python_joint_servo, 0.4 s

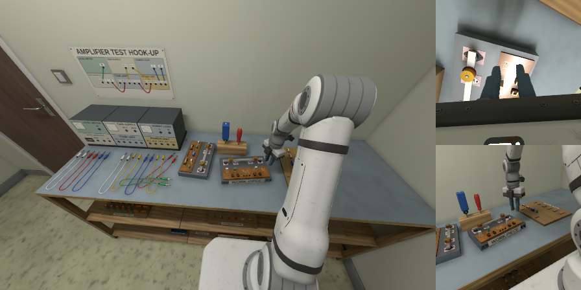R joints 9 28 111 1 41 51, 547 -77 108, 0 1 -100, -87 -49 0, 23. Torso joints 531. Base. Camera 6 157 717, 73 6 -68, 9 -100 0
arm.servo_j([0.159, 0.492, 1.933, 0.011, 0.720, 0.889])
arm.gripper.move(0.023)
torso.move(0.531)
base.move(0.000, 0.000, 0.000)

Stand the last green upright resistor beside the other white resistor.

arm.servo_j([0.342, 0.570, 1.792, 0.003, 0.788, 0.110])
